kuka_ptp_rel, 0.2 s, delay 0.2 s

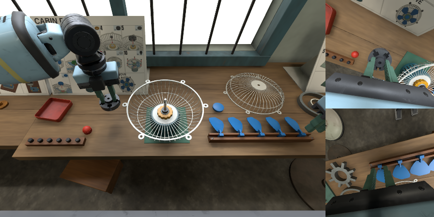R joints 127 80 -103 104 -89 87 -156, 438 -478 862, -5 0 -100, 1 100 0, 22. L joints 119 38 -88 98 90 -92 -109, 534 183 895, 0 0 -100, 20 -98 0, 26. Torso joints 367. Base. Head 0 52. Camera 204 0 1261, 62 0 -79, 0 -100 0

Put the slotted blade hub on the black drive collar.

L: PTP_REL {A1 1.14, A2 -4.97, A3 2.26, A4 0.57, A5 1.61, A6 -2.12, A7 -11.96}
L: GRIP(0.2)
